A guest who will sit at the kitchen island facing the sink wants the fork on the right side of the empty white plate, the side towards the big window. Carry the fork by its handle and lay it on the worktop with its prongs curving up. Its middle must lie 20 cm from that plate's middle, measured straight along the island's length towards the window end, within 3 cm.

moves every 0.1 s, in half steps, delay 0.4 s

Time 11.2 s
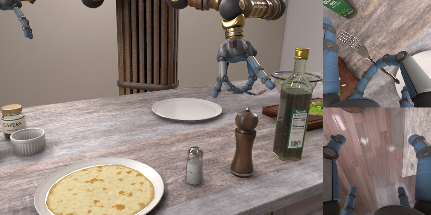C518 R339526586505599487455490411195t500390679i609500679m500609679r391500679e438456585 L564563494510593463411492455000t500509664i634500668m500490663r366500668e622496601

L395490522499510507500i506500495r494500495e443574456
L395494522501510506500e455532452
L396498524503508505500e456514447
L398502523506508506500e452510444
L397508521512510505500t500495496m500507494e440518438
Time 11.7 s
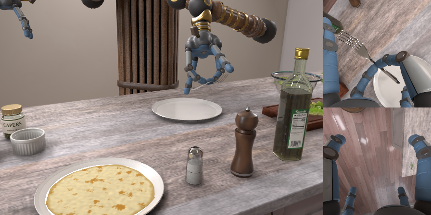C518 R339526586504599487455490411195t500390679i609500679m500609679r391500679e438456585 L534557499503587451408483464000t500509663i635500667m500490663r365500667e611523596

L398512519518510504500t500496496m500507495e423530433
L398520519527508503500e411532431
L402530518532508500500e406524431
L413544517535508496500
L425554513534506495500
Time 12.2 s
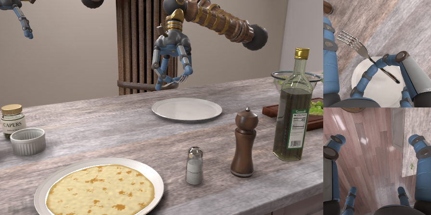C518 R339526586504599487455490411195t500390679i609500679m500609679r391500679e439456585 L506559505495591459406482470000t500509663i635500667m500490663r365500667e596528580

L443562509531504494500e435498459
L461570508526502492500e449500471
L480568505518502495500e465512487
L490562503511500499500e477522499
L497550502504500500500e487520505
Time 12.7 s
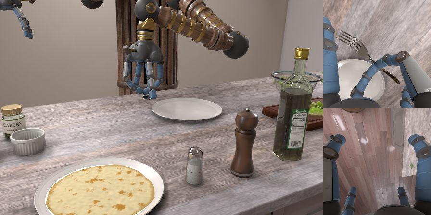C518 R339526586504599487455490411195t500390679i609500679m500609679r391500679e439456586 L484572509497599490404494472000t500509663i635500666m500490663r365500667e574532565

L498538504e492516507
L498526505
L499516503
hold
hold
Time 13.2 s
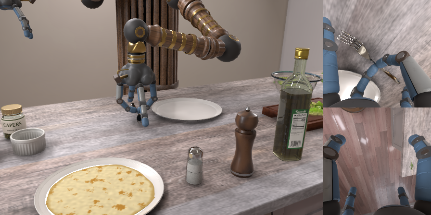C518 R339526586504599487455490411195t500390679i609500679m500609679r391500679e439456586 L481588510500600500404500472000t500509663i635500666m500490663r365500667e568536564

hold
L499500503t500497498i503500498m500504497r497500498
Lt500499500i501500500m500501500r499500500
Lt500501500m500499500
Lt500502500i499500501m500498500r501500501
Lt500503500m500497500
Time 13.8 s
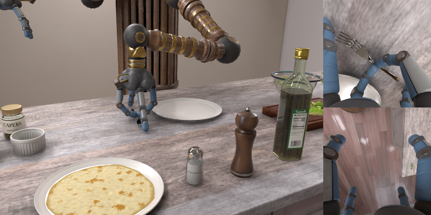C518 R339526586505599487455490411195t500390679i609500679m500609679r391500679e439456585 L481591510499600499404499472000t500509663i636500666m500490663r364500666e569537565

Lt500503500m500496500
Lt500508500i505500496m500492500r495500496
Lt500508499i508500494m500492499r492500494
Li508500493r492500493
Li506500495r494500495
Lt500501500i505500496r495500496
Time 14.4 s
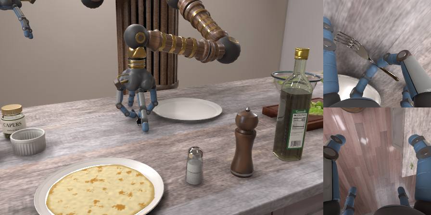C518 R339526586505599487455490411195t500390679i609500679m500609679r391500679e439456585 L481591510499600500404499472008t500513664i636500666m500486663r365500667e569537565

hold
hold
hold
L499482503t500506500m500494500
L499466503t500512500m500489500
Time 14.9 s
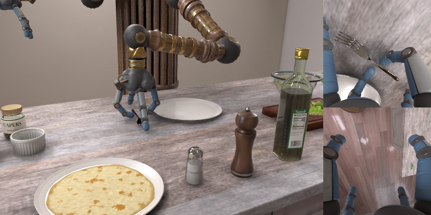C518 R339526586505599487455490411195t500390679i609500679m500609679r391500679e439456585 L481591510499600500404499472022t500521663i644500659m500479662r356500659e569537565

L498446504494500501500t500514504m500484506e506480490
L499430507486500503500t500517513m500483514
L501420511478500506500t500517515m500486512e517502509
L502418512471500510500t500517510m500482509e508528523
L502420515466500510500t500518504m500483504e505542529
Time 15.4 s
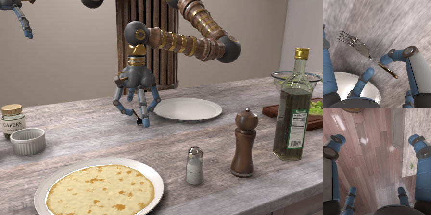C518 R339526586505599487455490411195t500390679i609500679m500609679r391500679e439456585 L481586510499600499404499472038t500530663i646500658m500472663r354500658e569535564

L503424517465500508500t500511501e505540529
L502432520468500509500t500505499m500493501e507534528
L502444520471500510500e510528526
L503460517476498507500e509520520
L502476512484498504500e506514515
